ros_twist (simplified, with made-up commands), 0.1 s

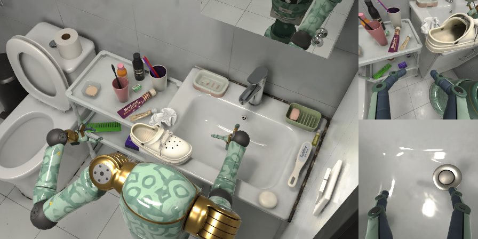R 491 -7 772, 31 43 -84, 24 -90 -37, 83, tips 0 -50 96, 0 50 96. L 218 388 914, 70 -29 -65, -38 -92 0, 35, tips 0 23 97, 0 -23 97. Camera -306 -256 2164, 48 27 -83, 47 -88 -2

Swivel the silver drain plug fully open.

right_twist: {linear: {x: 0.011, y: 0.002, z: -0.001}, angular: {x: 0.00, y: 0.00, z: 0.00}}
right_gripper: {position: 0.083}
right_thumb: {thumb_x: 0.000, thumb_y: 0.000, thumb_z: 0.000}
right_index: {index_x: 0.000, index_y: 0.000, index_z: 0.000}
left_twist: {linear: {x: 0.000, y: 0.000, z: 0.000}, angular: {x: 0.00, y: 0.00, z: 0.00}}
left_gripper: {position: 0.036}
left_thumb: {thumb_x: 0.000, thumb_y: 0.000, thumb_z: 0.000}
left_index: {index_x: 0.000, index_y: 0.000, index_z: 0.000}
